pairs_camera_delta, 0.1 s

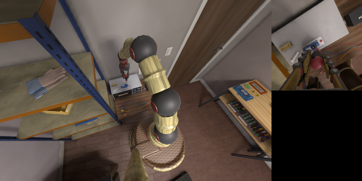R -107 -153 988, 0 49 87, 98 15 -8, 30. Base. Camera 1003, 0 -48 -88

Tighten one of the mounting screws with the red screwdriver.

position x=+1 y=+1 z=+0 rotation rx=+0.1 ry=-14.2 rz=-25.9 grip=-10 | base forward=+0 left=+0 turn_left=+0.0
